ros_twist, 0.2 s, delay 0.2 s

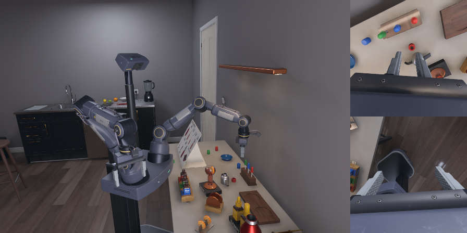R 240 -410 329, 0 0 -100, -50 -87 0, 110. L 611 269 197, -1 0 -100, 4 -100 0, 29. Base. Camera 759 -1059 808, -41 88 -26, 91 41 -4

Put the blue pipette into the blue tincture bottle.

right_twist: {linear: {x: 0.000, y: 0.002, z: 0.001}, angular: {x: 0.00, y: 0.00, z: 0.00}}
right_gripper: {position: 0.110}
left_twist: {linear: {x: 0.050, y: 0.056, z: -0.087}, angular: {x: 0.02, y: -0.02, z: 0.29}}
left_gripper: {position: 0.029}
cmd_vel: {linear: {x: 0.000, y: 0.000}, angular: {z: 0.00}}
